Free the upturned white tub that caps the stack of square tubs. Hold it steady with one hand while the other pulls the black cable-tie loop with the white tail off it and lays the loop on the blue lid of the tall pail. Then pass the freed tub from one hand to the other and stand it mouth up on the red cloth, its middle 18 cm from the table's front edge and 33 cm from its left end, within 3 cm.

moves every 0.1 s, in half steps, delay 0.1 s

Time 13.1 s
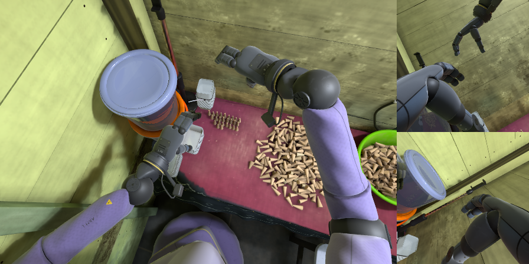C570 R513605328485583553423456547082t517489604i526592607m507592607e569613238 L485631299546570554480568429083t517511604i526408607m507408607e406603208

R462538530514488467500
R462536532514488469500
R462536532514486467500
R464536532514486467500
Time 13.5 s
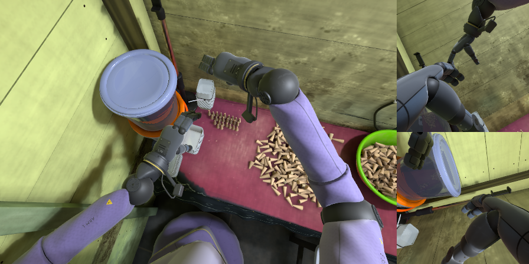C570 R506613334498580560412470536082t517489604i526592607m507592607e565611245 L485631299546570554480568429083t517511604i526408607m507408607e406603208

R466536532514486467500
R467532528513488471500e463500528
R471526524511490475500e465502524 Le500494506
R479518515507492484500e475500517
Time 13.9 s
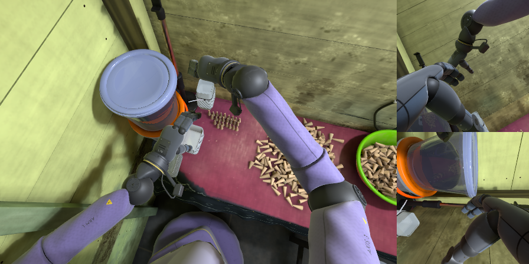C570 R498623343511571569403492524082t517489604i526592607m507592607e559610252 L485631299546570554480568429083t517511604i526408607m507408607e406603208

R488510509505496490500
R494502502
R498498498
R500496496500498500500
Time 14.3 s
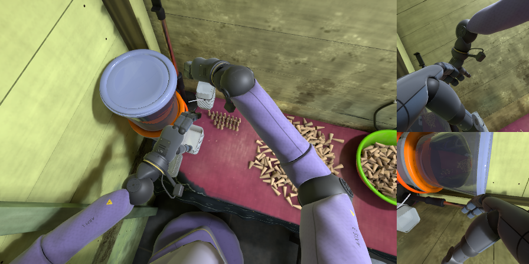C570 R495626346515567573402500520082t517489604i526592607m507592607e555610254 L485631299546570554480568429083t517511604i526408607m507408607e406602209

hold
R500496496500500500500
hold
R498504498e502502506 L500504498e502508502
